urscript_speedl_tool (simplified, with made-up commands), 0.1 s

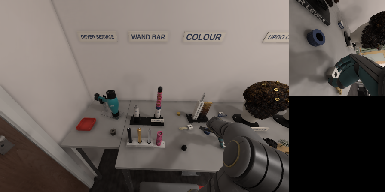R 468 559 297, 20 92 -35, 87 0 49, 25, tips 13 20 104, 18 58 105, 3 58 105. Base. Camera 576, 0 58 82, 100 0 0

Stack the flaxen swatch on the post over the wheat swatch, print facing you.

speedl(in_tool([-0.044, 0.001, -0.101, 0.00, 0.00, 0.00]), a=5)
rq_move(221)
set_thumb([0.000, 0.000, 0.000])
set_index([0.000, 0.000, 0.000])
set_middle([0.000, 0.000, 0.000])
set_base([0.000, 0.000, 0.00])
